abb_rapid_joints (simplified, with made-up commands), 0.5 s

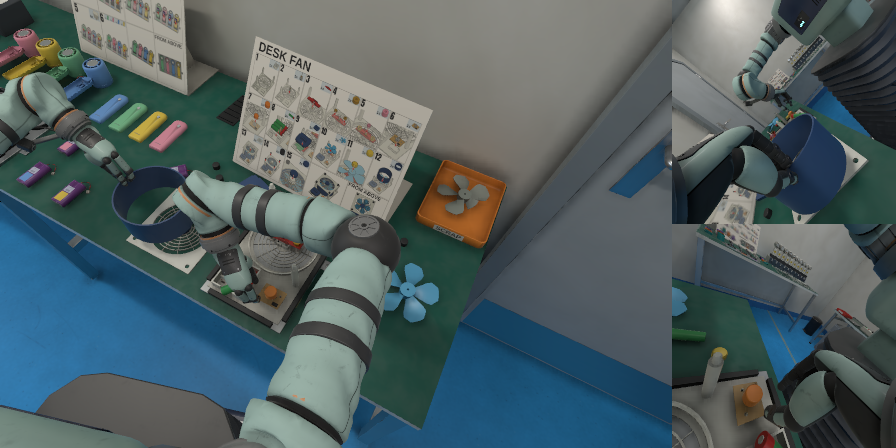R joints 86 32 -83 94 -125 137 11, 383 -102 71, 10 -20 -97, -92 -40 -1, 13, tips 12 22 104, 13 57 105, 5 36 62. L joints 62 50 -40 60 -97 113 54, 542 227 112, -8 -27 -96, 27 92 -29, 0, tips 12 -34 104, 17 -42 105, 4 -43 105. Torso joints 224. Base. Camera 127 -276 738, 54 7 -84, 19 -98 4
T_ROB_R: MoveAbsJ [86.4,32.2,-83.2,94.4,-125.1,136.6,11.4], v10, fine, tool0;
T_ROB_R: g_MoveTo 12.9;
T_ROB_R: Set_thumb [12.3,21.5,104.2];
T_ROB_R: Set_index [13.0,57.5,105.3];
T_ROB_R: Set_middle [5.5,36.5,61.9];
T_ROB_L: MoveAbsJ [62.5,49.8,-39.8,59.7,-97.0,113.1,53.8], v10, fine, tool0;
T_ROB_L: g_MoveTo 0.0;
T_ROB_L: Set_thumb [12.2,-33.8,103.6];
T_ROB_L: Set_index [17.4,-41.9,105.0];
T_ROB_L: Set_middle [4.1,-43.4,104.7];
Set_torso [224.2];
Set_base [0.0,0.0,0.0];

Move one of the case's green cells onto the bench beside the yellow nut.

T_ROB_R: MoveAbsJ [91.2,18.4,-87.3,80.1,-127.2,140.0,7.5], v150, fine, tool0;
T_ROB_R: g_MoveTo 13.7;
T_ROB_R: Set_thumb [12.4,21.3,104.1];
T_ROB_R: Set_index [13.1,56.9,105.4];
T_ROB_R: Set_middle [5.5,36.6,62.2];
T_ROB_L: MoveAbsJ [62.5,49.7,-39.8,59.6,-96.9,113.0,53.8], v10, fine, tool0;
T_ROB_L: Set_thumb [17.3,-70.2,80.4];
T_ROB_L: Set_index [14.4,-10.2,81.2];
T_ROB_L: Set_middle [4.3,-24.6,90.9];
